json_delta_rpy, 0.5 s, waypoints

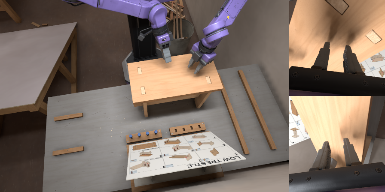R 513 6 320, 53 16 -83, -85 1 -53, 32. L 582 120 301, 9 -21 -97, 91 42 0, 33. Base. Camera 979 -176 1031, -39 5 -92, 21 98 -4

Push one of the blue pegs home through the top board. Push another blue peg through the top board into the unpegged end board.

{"right": {"position": {"x": 86.1, "y": -65.5, "z": -24.3}, "rotation": {"roll": 3.8, "pitch": 33.6, "yaw": 3.1}}, "left": {"position": {"x": 1.6, "y": 0.1, "z": -0.4}}, "base": {"forward": -0.2, "left": 0.0, "turn_left": 0.0}}
